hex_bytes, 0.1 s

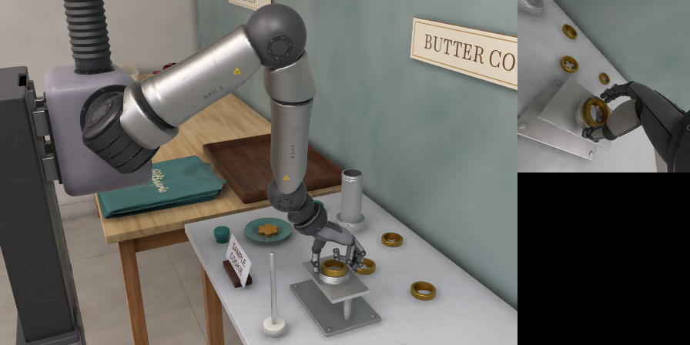R 131 596 884, 0 100 0, 99 0 15, 62, tips 12 3 104, 20 77 105, 6 78 105, -8 35 51. Base. Camera 1488, -1 40 91, 100 3 0

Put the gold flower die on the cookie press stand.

8008008008008008004418008008008008008008067F48038007F9816800800800
